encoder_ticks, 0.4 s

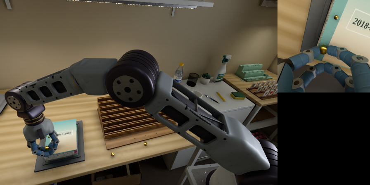R joints 23 56 63 5 67 125, 936 -255 872, -7 11 -99, -87 -50 1, 9, tips 17 -13 146, 18 13 146, -18 5 145, -18 -5 145. Torso joints 387. Base. Camera 693 164 1458, -19 -79 -58, -98 16 10
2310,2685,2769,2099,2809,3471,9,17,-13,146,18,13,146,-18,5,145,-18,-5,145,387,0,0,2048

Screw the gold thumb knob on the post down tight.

2312,2683,2776,2109,2797,3553,0,18,7,136,15,-18,129,-18,-22,127,-18,23,127,387,0,0,2048
